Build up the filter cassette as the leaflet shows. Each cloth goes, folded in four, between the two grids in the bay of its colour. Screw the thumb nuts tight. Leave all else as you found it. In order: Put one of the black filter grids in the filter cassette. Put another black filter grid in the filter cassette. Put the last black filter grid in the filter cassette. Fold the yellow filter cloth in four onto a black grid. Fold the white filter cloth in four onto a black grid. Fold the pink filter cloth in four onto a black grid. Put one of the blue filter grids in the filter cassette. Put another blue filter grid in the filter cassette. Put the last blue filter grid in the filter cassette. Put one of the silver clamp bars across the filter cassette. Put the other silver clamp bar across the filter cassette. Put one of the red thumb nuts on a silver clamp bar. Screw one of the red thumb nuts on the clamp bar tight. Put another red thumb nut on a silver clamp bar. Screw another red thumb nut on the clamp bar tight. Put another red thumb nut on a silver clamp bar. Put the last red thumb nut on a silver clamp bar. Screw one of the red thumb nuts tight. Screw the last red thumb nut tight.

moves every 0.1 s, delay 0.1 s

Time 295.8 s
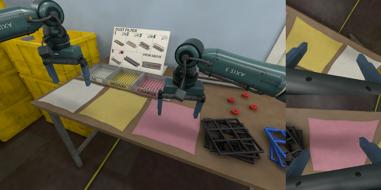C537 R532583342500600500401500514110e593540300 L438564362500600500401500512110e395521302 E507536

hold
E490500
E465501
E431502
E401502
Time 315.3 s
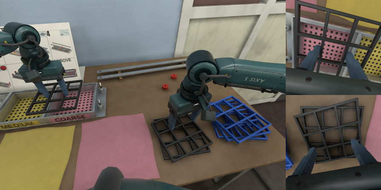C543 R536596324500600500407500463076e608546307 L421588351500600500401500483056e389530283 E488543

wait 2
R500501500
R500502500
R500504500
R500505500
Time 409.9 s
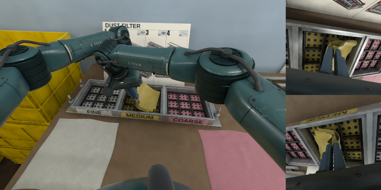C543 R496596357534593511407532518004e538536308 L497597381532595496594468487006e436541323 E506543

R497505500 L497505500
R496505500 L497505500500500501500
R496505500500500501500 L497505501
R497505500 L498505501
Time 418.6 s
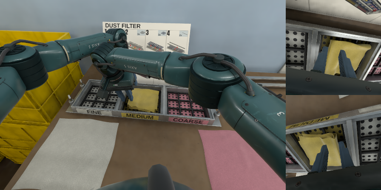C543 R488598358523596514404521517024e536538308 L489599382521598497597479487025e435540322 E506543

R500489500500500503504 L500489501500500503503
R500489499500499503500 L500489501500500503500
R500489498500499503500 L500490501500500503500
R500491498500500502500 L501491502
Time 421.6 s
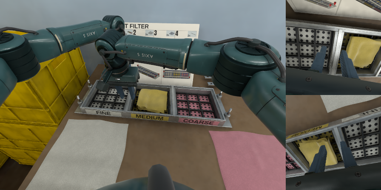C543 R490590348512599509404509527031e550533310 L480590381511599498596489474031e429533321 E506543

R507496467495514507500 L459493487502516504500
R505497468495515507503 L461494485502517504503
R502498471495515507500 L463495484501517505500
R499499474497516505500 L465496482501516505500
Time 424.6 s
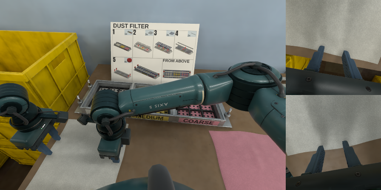C543 R483609306500600500511500599040e556544311 L426610312500600500489500401040e370539265 E506543

R500505501 L500506499
R499506501 L500506499
R499506501 L501506499
R500505501 L501506500
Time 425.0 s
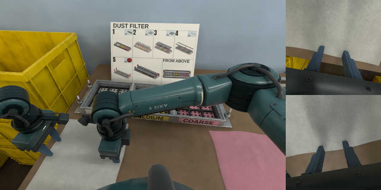C543 R482611307500600500511500599040e556546310 L426612312500600500489500401040e370540266 E506543

R500503501 L500504500
hold
hold
hold
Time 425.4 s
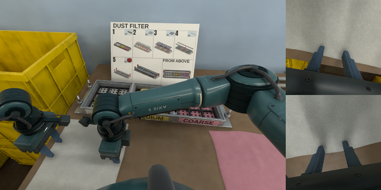C543 R482613307500600500511500599040e556546310 L426614312500600500489500401040e370540266 E506543

R500501500
R500502500 L500501500
R500503500 L500502500
R500503500 L500503500
R500503500 L500503500
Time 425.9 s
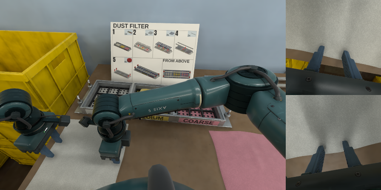C543 R482613307500600500511500599040e556547310 L426614312500600500489500401040e370540266 E506543

R500503500500500500497 L500503500
R500504500 L500503500
hold
R500503499
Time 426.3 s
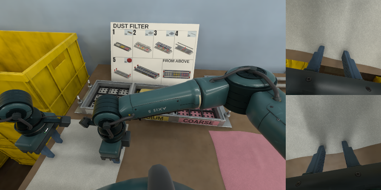C543 R482614307500600500511500599038e556547311 L426615312500600500489500401040e370540266 E506543

hold
R500503500500500500497 L500503500500500500495
hold
R500502500
hold
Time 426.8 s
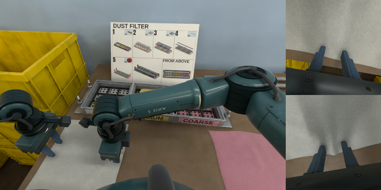C543 R482614307500600501511499599035e556547311 L426615312500600500489500401035e370540267 E506543

R501503500499500500496 L500503499499500500495
L500502499
hold
L500503500
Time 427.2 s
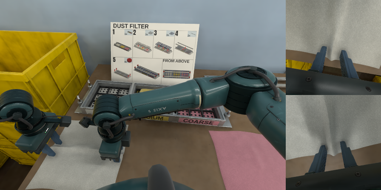C543 R482614307500600500511500599031e556547310 L426615312499600500489500401031e370540267 E506543

R500502500500500500495 L500503500500500499495
hold
R500503499
hold
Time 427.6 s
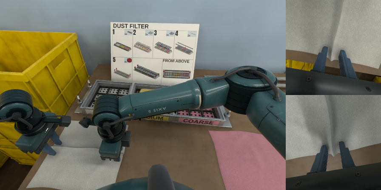C543 R482614307500600500511500599026e556547310 L426615312500600500489500401026e370540266 E506543

R500503500500500500495 L499502499500500500496
L499503499
hold
hold
R501503500499500500495 L499503500499500500495
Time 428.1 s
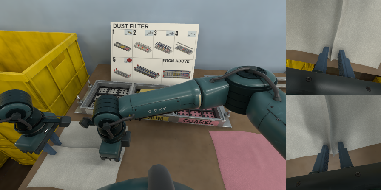C543 R482614307500600501511499599021e556547310 L426615312500600501489501401022e370540266 E506543

hold
hold
hold
R500503500500500499496 L500503500500500500495
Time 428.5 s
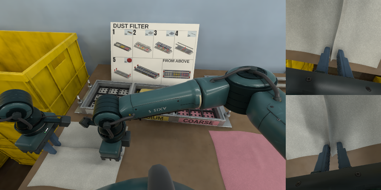C543 R482614307500600500510500599017e556547311 L426615312500600500489500401017e370540266 E506543

hold
hold
hold
R501503500500500500496 L500502499500500500497
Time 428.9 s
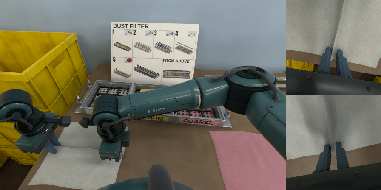C543 R482614307500600500510500599013e555547310 L426615312500600500489500401012e370540266 E506543

L500503499500500500505
hold
hold
R501503500499500500497 L499503500499500500505
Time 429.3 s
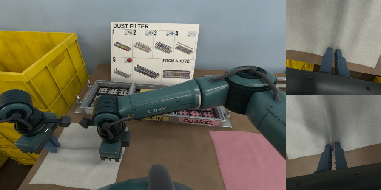C543 R482614307500600500510499599009e556547310 L426615312500600501489501401008e370540266 E506543

hold
R500503501500501500504
hold
R501503500500500500495 L499502499500500500490
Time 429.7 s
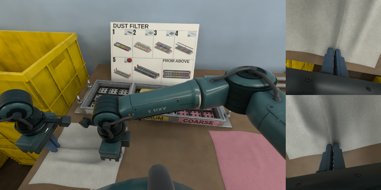C543 R482614307500600500511500599004e556547310 L426615312500600500489500401004e370540267 E506543

L499503499
hold
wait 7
R500501500 L500501500
R500499500 L500499500
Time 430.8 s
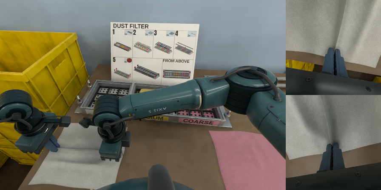C543 R482614307500600500511500599002e556547310 L426614312500600500489500401002e370540266 E506543

R500495500 L500495500499499500500
R500490500 L500490500
R500485500 L500485500
R500483500500499499500 L500483500
